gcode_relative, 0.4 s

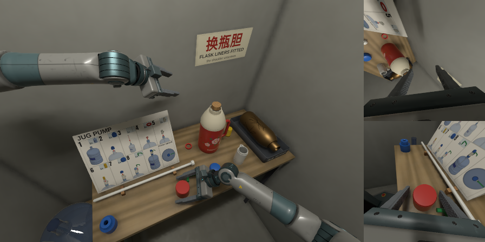R 415 56 22, -8 76 -65, 99 10 0, 99. L 667 112 433, 69 -43 -57, 72 42 56, 76. Base. Camera 136 10 766, 70 8 -71, 12 -99 0

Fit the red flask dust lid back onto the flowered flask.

T1 G91 G1 X0.1 Y0.3 Z0.1 A0.0 B0.0 C-0.2 S25.3
